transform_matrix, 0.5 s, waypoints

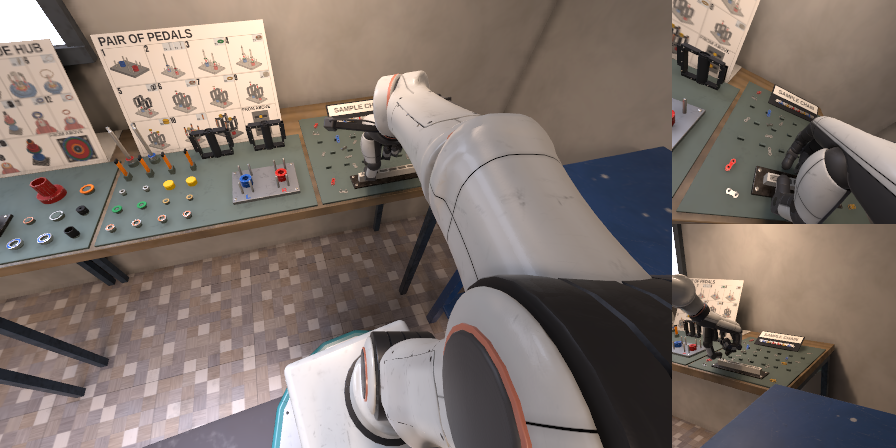R 504 -162 36, 5 3 -100, 90 -43 3, 2, tips 24 50 154, 25 84 157, 9 61 105, -14 57 94, -30 55 83. Base. Camera 11 110 510, 59 -21 -78, -36 -93 -1
matrix: 0.432 0.900 0.055 0.504 0.900 -0.434 0.034 -0.162 0.054 0.035 -0.998 0.036; gripper: 0.002; thumb: 0.024 0.050 0.154; index: 0.025 0.084 0.157; middle: 0.009 0.061 0.105; ring: -0.014 0.057 0.094; little: -0.030 0.055 0.083
base: 0.000 0.000 0.000

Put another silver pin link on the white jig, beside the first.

matrix: 0.432 0.900 0.053 0.505 0.900 -0.434 0.035 -0.173 0.054 0.033 -0.998 0.048; middle: 0.009 0.062 0.105; little: -0.029 0.055 0.083
